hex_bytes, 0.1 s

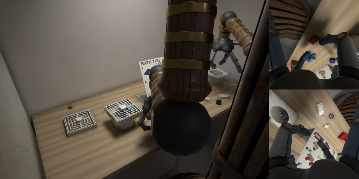R 518 463 1058, 0 100 0, -84 0 -54, 42, tips 0 -31 163, 146 0 157, 0 31 163, -146 0 157. L 91 604 653, 0 100 0, -93 0 -36, 51, tips 0 35 165, 146 0 158, 0 -35 165, -146 0 157. Base. Camera 1432, -1 51 86, 100 2 0

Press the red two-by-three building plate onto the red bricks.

800800800800800800C908008008008008008008008008008008008007FE801805800800800BDE800800800800800800800800800800800800800800800
